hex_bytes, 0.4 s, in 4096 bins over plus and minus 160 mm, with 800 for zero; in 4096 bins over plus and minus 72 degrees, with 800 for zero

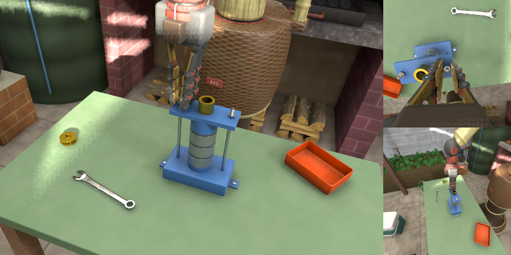R 0 340 535, 0 100 1, -90 0 44, 18. Camera 547, 4 62 79, 100 -6 0

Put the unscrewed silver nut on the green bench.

7F88087E87FE7FC957EE6
